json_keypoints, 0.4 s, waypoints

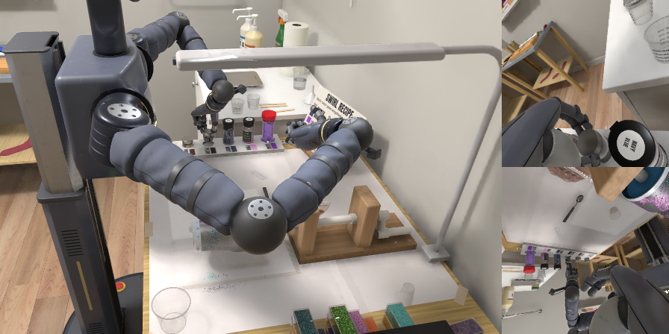R 498 -64 323, 5 99 12, -58 12 -80, 56, tips 15 12 124, 23 82 125, 6 82 125, -10 40 66, -21 39 60. L 296 374 64, 0 0 -100, 54 -84 0, 32, tips 15 -22 124, 23 -70 125, 6 -69 125, -10 -43 56, -22 -42 51. Base. Camera 169 -966 811, 18 81 -56, 98 -19 3
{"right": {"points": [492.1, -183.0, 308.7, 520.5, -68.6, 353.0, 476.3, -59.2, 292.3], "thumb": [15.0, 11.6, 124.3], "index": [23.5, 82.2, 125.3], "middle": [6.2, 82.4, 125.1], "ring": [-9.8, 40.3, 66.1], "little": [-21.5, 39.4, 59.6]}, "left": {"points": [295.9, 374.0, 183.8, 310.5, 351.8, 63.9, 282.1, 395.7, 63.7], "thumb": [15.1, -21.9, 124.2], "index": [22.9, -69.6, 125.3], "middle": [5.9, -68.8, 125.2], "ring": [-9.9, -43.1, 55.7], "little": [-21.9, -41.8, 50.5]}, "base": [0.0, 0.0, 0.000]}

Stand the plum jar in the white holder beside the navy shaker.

{"right": {"points": [491.9, -183.1, 308.9, 520.4, -68.8, 353.3, 475.9, -59.4, 292.3], "thumb": [15.3, 11.0, 124.3], "index": [23.3, 82.6, 125.3], "middle": [5.9, 82.2, 125.6], "ring": [-9.9, 40.3, 66.2], "little": [-21.3, 39.4, 59.7]}, "left": {"points": [298.2, 370.7, 178.8, 306.2, 355.8, 58.5, 285.5, 387.4, 59.1], "thumb": [16.5, -52.9, 114.2], "index": [21.5, -53.0, 120.4], "middle": [6.2, -53.9, 119.3], "ring": [-10.0, -43.2, 55.3], "little": [-21.3, -41.4, 51.1]}}
